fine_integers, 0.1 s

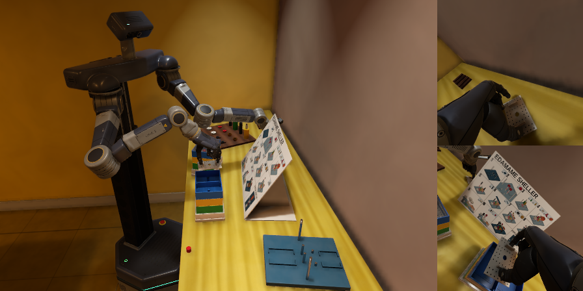R 506 -133 211, -1 1 -100, 81 58 0, 34, tips 15 12 124, 15 77 125, 6 45 63, -10 43 56, -22 42 51. L 622 437 43, 24 -3 -97, -11 -99 0, 46, tips 15 -5 124, 15 -89 126, 6 -43 74, -10 -40 66, -22 -40 59. Base. Camera 998 -1000 795, -41 79 -46, 89 45 -2
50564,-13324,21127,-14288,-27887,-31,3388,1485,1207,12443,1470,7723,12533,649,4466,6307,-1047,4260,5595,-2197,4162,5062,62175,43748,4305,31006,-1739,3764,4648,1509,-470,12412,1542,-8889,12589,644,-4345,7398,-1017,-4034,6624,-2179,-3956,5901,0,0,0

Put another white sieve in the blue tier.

52469,-17517,20763,-15006,-27590,17,1885,1562,2501,12297,1598,6449,12348,648,4416,6371,-1070,4282,5579,-2123,4083,5128,62164,43734,4319,31002,-1738,3762,4671,1503,-442,12484,1537,-8905,12587,643,-4339,7401,-1021,-4031,6569,-2155,-3958,5914,-7,-26,2
